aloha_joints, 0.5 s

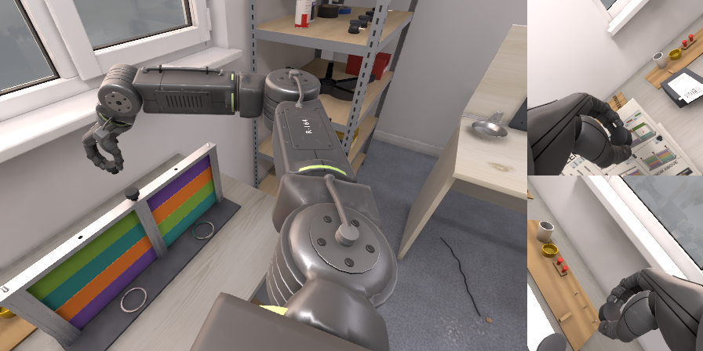R joints 99 73 -95 97 81 -58 21, 560 -373 304, 0 0 -100, 99 13 0, 23, tips 13 20 105, 20 56 105, 5 56 105, -9 35 48, -18 34 44. L joints 93 85 -79 129 77 -70 37, 444 307 332, 0 0 -100, -99 16 0, 24, tips 13 -20 104, 20 -57 105, 5 -56 105, -9 -36 48, -18 -34 44. Torso joints 737. Base. Head -69 41. Camera 83 -75 665, 26 -70 -66, -94 -35 0
[1.615, 1.484, -1.384, 2.251, 1.341, -1.220, 0.650, 0.29, 0.013, -0.020, 0.104, 0.020, -0.057, 0.105, 0.005, -0.056, 0.105, -0.009, -0.036, 0.048, -0.018, -0.034, 0.044, 1.724, 1.271, -1.654, 1.701, 1.412, -1.015, 0.360, 0.29, 0.013, 0.020, 0.105, 0.020, 0.056, 0.105, 0.005, 0.056, 0.105, -0.009, 0.035, 0.048, -0.018, 0.034, 0.044, 0.737, 0.000, 0.000, 0.000, -1.208, 0.722]

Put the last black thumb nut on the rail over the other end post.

[1.616, 1.487, -1.383, 2.254, 1.342, -1.221, 0.649, 0.10, 0.013, -0.028, 0.103, 0.020, -0.054, 0.104, 0.005, -0.053, 0.104, -0.009, -0.036, 0.048, -0.017, -0.034, 0.044, 1.725, 1.273, -1.654, 1.705, 1.411, -1.016, 0.362, 0.11, 0.013, 0.029, 0.103, 0.020, 0.053, 0.105, 0.005, 0.053, 0.104, -0.009, 0.035, 0.048, -0.018, 0.034, 0.044, 0.737, 0.000, -0.040, -0.267, -1.208, 0.722]
